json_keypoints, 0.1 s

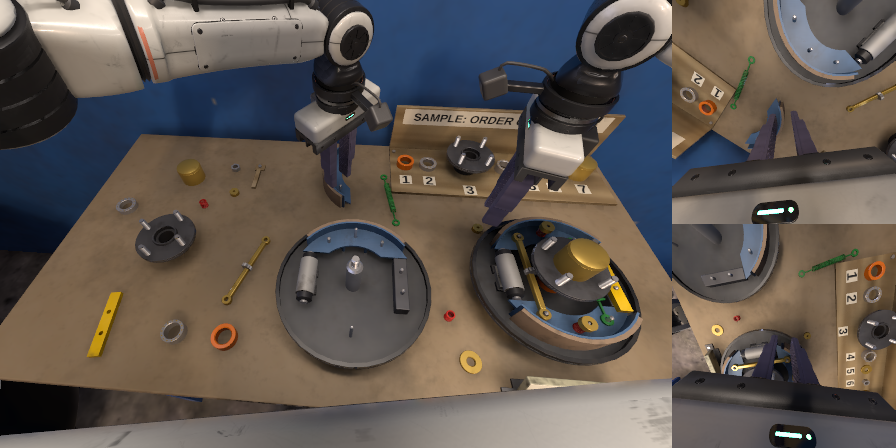R 411 -276 145, 0 0 -100, 89 -45 0, 25. L 540 -38 113, 12 -1 -99, -63 78 -8, 26. Base. Head -4 54. Camera 143 -6 506, 58 -4 -81, -7 -100 0
{"right": {"points": [410.8, -276.4, 265.2, 391.1, -266.3, 145.2, 430.8, -286.4, 145.2]}, "left": {"points": [525.9, -37.4, 232.4, 525.8, -20.4, 111.3, 554.7, -56.3, 115.1]}, "base": [0.0, 0.0, 0.000], "head": [-0.074, 0.947]}

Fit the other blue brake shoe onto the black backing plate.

{"right": {"points": [410.8, -276.2, 265.0, 391.1, -266.2, 145.0, 430.8, -286.3, 145.1]}, "left": {"points": [541.7, -32.9, 227.7, 547.5, -13.8, 107.2, 570.7, -53.8, 110.9]}}
